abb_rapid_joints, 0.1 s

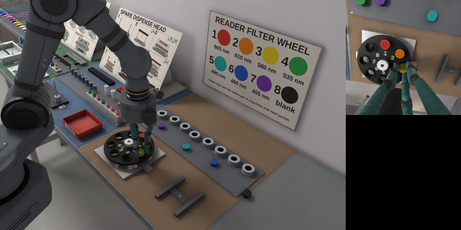R joints -10 58 16 128 -10 41 89, 402 -181 58, 0 0 -100, 53 -85 0, 23. Torso joints 730. Base. Camera -197 -570 705, 73 35 -59, 44 -90 3
MoveAbsJ [-9.6,57.8,16.3,128.0,-10.2,41.4,88.8], vmax, fine, tool0;
g_MoveTo 23.4;
Set_torso [729.7];
Set_base [0.0,0.0,0.0];

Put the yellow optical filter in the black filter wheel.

MoveAbsJ [-9.9,58.1,17.1,128.5,-9.7,39.7,89.2], vmax, fine, tool0;
g_MoveTo 14.6;
